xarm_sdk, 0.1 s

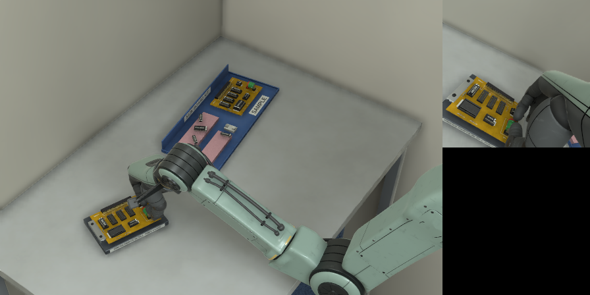R 688 88 43, 3 0 -100, 93 -36 3, 0, tips 22 41 129, 25 67 131, 8 52 89, -13 49 80. Base. Camera -57 782 1193, 45 -56 -69, -78 -63 1
arm.set_servo_cartesian([688.4, 87.6, 42.6, 178.2, -0.4, 68.9])
arm.set_gripper_position(0)
arm.move_thumb(22.3, 41.2, 128.6)
arm.move_index(25.0, 66.6, 131.1)
arm.move_middle(7.8, 52.4, 89.3)
arm.move_ring(-13.3, 48.7, 80.1)
base.move(0.0, 0.0, 0.0)

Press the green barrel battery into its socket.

arm.set_servo_cartesian([688.4, 87.6, 39.5, 178.3, -0.4, 68.9])
arm.move_thumb(22.3, 45.2, 128.6)
arm.move_index(24.7, 63.1, 131.0)
arm.move_middle(7.8, 52.3, 89.3)
arm.move_ring(-13.3, 48.7, 80.2)
base.move(0.1, 0.0, 0.0)
